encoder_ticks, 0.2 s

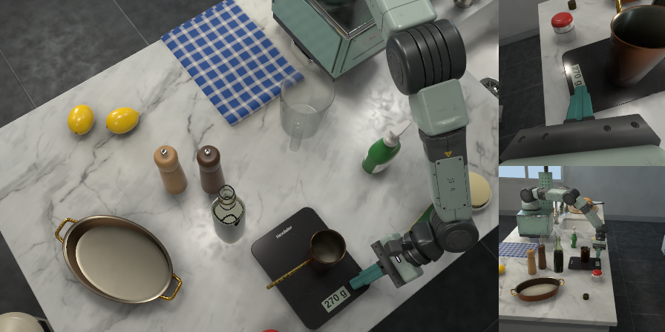R joints -67 80 11 61 -79 62 -47, 349 516 38, 76 -12 -64, -16 -99 0, 0. Camera 633 513 1037, -23 -31 -92, -81 59 1
1287,2962,2178,2743,1151,2748,1514,0

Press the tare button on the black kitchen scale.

1291,2934,2179,2772,1155,2747,1515,0
